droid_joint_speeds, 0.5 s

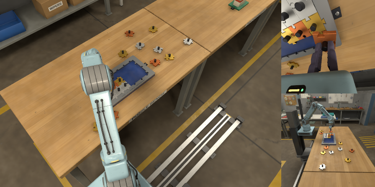R joints 29 38 2 92 -17 59 -31, 547 -256 88, -1 0 -100, 19 98 0, 13. Torso joints 503. Base. Camera -115 69 1060, 39 -38 -84, -69 -72 1

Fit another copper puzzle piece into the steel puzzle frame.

[0.34, 0.31, 0.14, -0.56, -0.22, 0.31, -0.95, 1.00, 0.000, 0.000, 0.000, 0.000]
